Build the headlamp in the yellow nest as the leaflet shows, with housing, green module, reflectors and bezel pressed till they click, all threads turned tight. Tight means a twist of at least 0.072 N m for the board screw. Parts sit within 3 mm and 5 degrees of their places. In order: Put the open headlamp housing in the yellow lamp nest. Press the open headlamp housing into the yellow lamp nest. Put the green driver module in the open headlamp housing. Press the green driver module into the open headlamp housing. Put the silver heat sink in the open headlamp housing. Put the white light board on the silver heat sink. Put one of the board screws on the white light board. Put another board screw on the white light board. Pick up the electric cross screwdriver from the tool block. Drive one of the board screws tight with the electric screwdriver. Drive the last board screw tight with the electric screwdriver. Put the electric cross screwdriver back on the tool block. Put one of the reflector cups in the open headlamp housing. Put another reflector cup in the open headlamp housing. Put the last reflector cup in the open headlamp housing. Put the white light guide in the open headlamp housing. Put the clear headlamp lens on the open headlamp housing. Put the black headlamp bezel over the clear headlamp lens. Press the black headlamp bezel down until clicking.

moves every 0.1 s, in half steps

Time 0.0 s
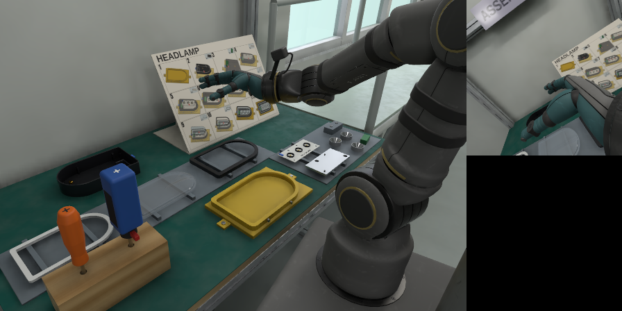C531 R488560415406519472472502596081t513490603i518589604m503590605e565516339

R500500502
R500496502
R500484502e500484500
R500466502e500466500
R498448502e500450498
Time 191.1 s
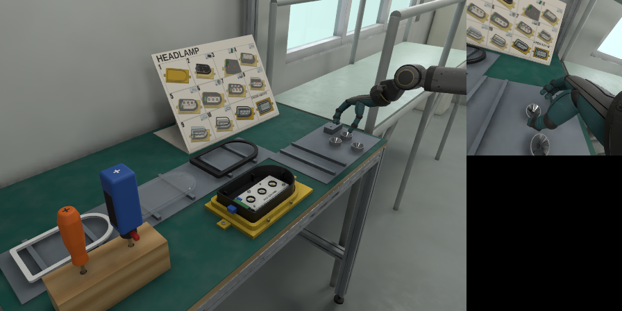C531 R583609477461590483462501592050t513508604i520570605m505571605e663562401

R523512531503504496500
R515506519
hold
hold
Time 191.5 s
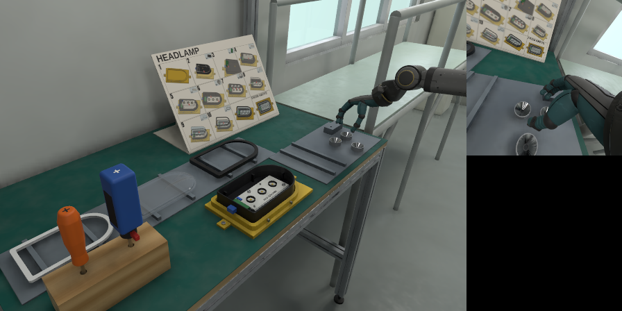C531 R586611481462591485463500593050t513508604i520570605m505571605e662564402

R500500500
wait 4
R498500500
hold
hold
R489514496e499506504
R480530490e495508505
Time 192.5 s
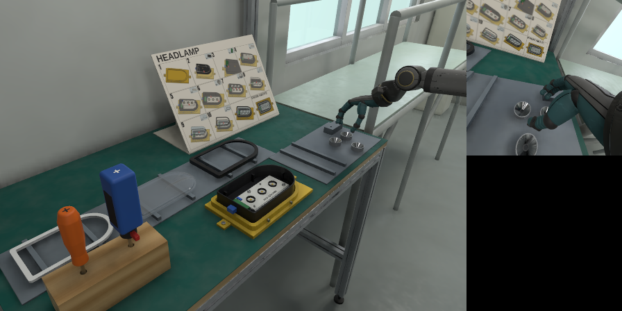C531 R586612481462591485463500593050t513508604i520570605m505571605e662564402

R470544486e491510506
R468550486500500498500e487508506
R470544488e487508506
R475536491
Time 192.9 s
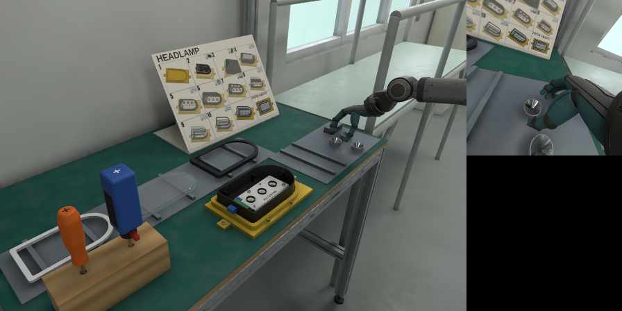C531 R581619479462591485463500593050t513508604i520570605m505571605e660566403

R483526493
R487520495
R493512497
hold
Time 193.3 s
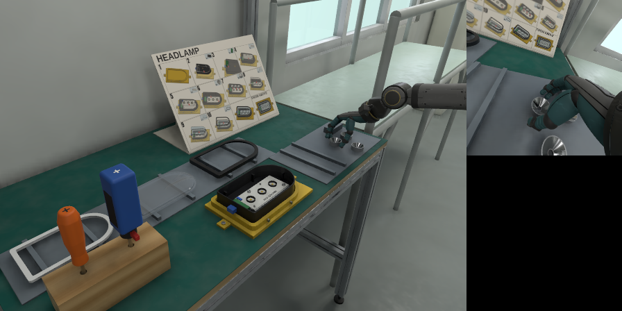C531 R579622478463592485463500593050t513508604i520570605m505571605e659566403

hold
Rt500503500i500497500m500497500
Rt500509500i500492500m500492500
Rt500512500i500488500m500488500
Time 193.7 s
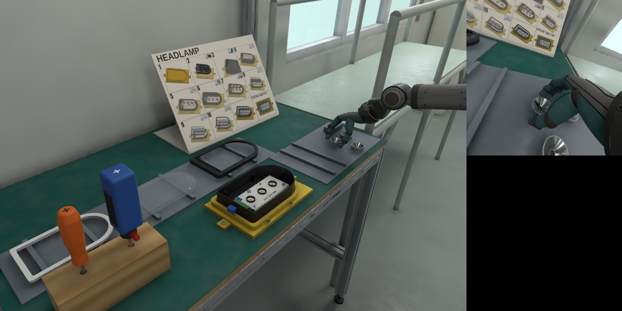C531 R579623478463592485463500593040t513513605i520565606m505566605e659566403

Rt500512500i500488500m500488500
Rt500509500i500494500m500495500
Rt500500499i500499500m500499500
Rt501507498i499497499m500496498
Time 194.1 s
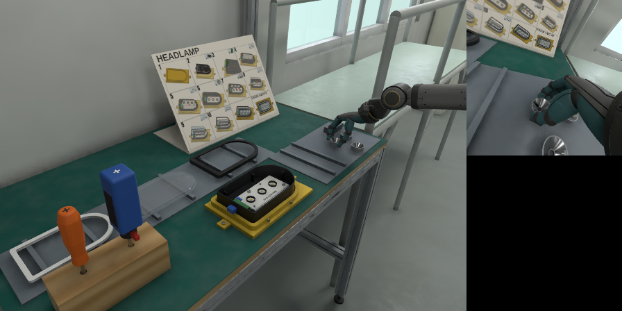C531 R579623478463592485463500593032t513516605i521559606m505561606e659566403

Rt501513497i499494498m500493497
Rt501517496i499492498m500492497
hold
Rt501517496i499492498m500492498
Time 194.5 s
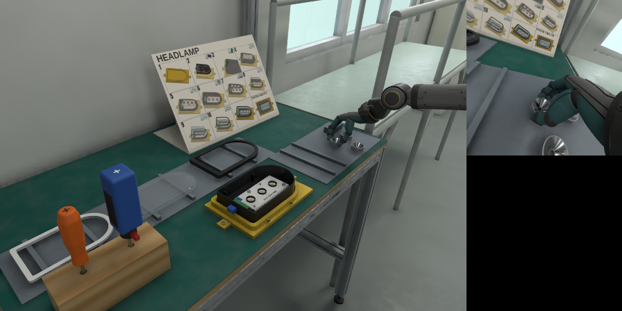C531 R579623478463592485463500593029t513518604i520558605m505560605e659566403

hold
hold
R500476500
R496450497
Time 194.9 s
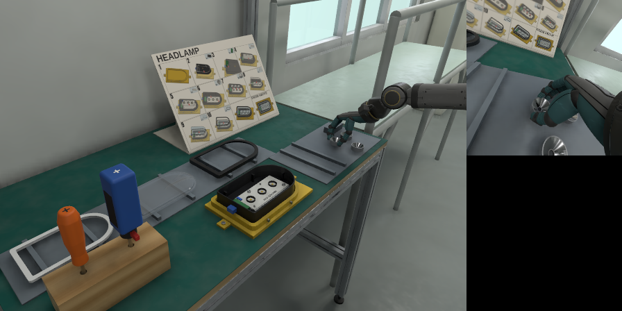C531 R579621478463592485463500593029t513518604i520558605m506561605e659566403

R485420485
R468410467
R442428440500500498500
R423456416e470444468
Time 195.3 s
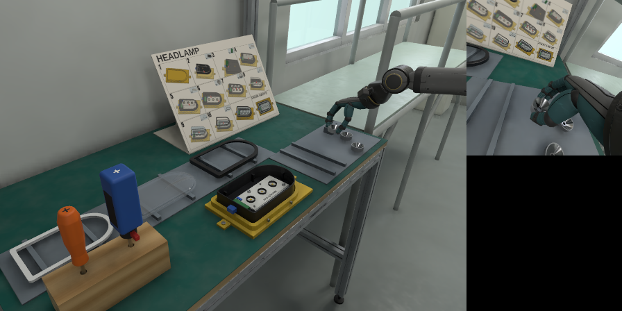C531 R573609472463592485463500593029t513518604i520558605m506561605e657559400

R407482401e462444464
R400494393500500498500e454450465
R399498391
R399500391500498498500
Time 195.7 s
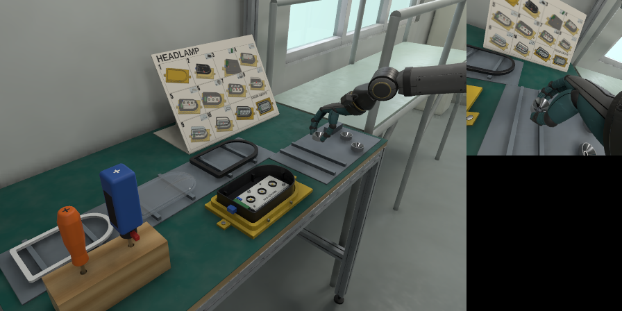C531 R557608455464592486463500593029t513518604i520558605m506561605e650551394

R399500391
R400500393500498498500
R400500393e432480464
R400500393500500498500e431488466
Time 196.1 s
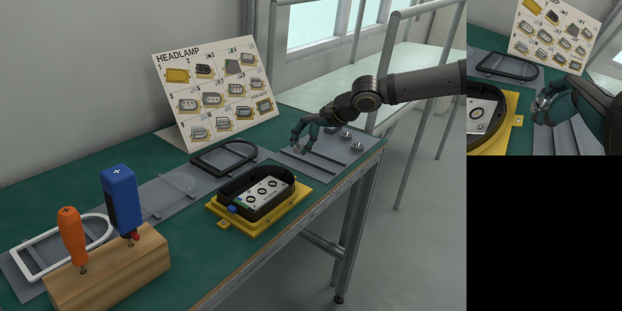C531 R541608438465593486463500593029t513518604i520558605m506561605e639545388

R399500393500500498500e431496468
R399498391e428502470
R399498391e428508472
R400500393502500498500e426514473
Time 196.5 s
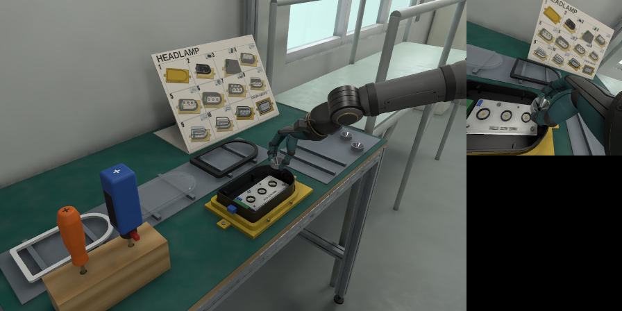C531 R525608420466593486463501593029t513518604i520558605m506561605e628545383

R406504398
R414508406
R434518428
R457528451500498500500
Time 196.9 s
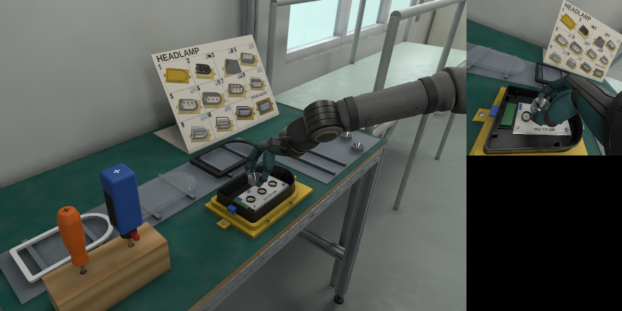C531 R512610406467593486463500593029t513518604i520558605m506561605e617549379

R476534475
R490532490
R498522498500500500500
hold
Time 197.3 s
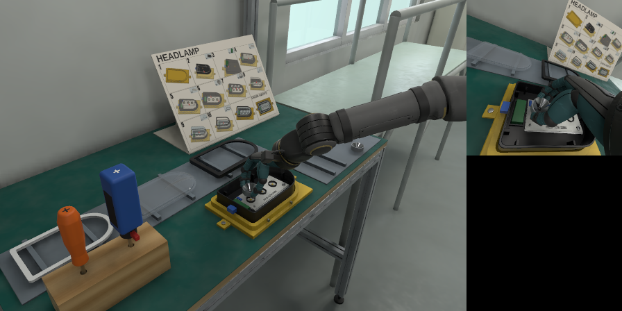C531 R510615404467593486462500592029t513518604i520558605m506561605e613551378

Rt502517496m499491497
hold
hold
hold
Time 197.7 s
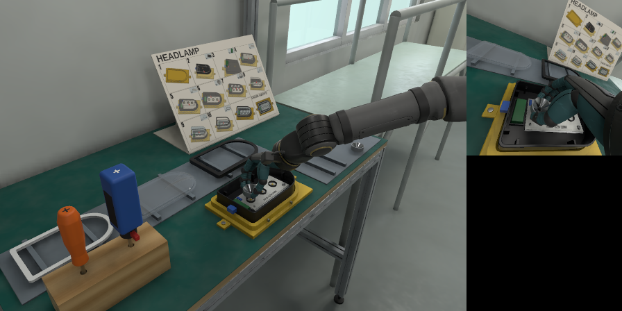C531 R510615404467593486462500593029t513518604i520558605m505560605e613551378

hold
R502498502
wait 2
R502502502
R502506500502500500500
R502510500504500501500
R502512500
